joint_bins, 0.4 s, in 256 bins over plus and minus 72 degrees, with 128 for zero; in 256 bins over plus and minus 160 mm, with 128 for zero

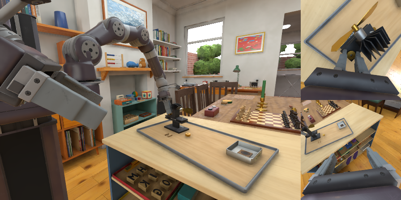R joints -20 -1 44 119 123 41 21, 371 53 277, 36 70 -62, 88 -47 -3, 94. L joints 92 54 21 71 31 45 88, 127 642 98, 36 -9 -93, 37 -90 23, 27. Torso joints 747. Base. Camera 586 -56 326, -65 74 -18, 76 65 -3

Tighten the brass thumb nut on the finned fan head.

128 128 128 128 128 128 128 255 128 125 135 123 128 129 45 66 128 128 128 128
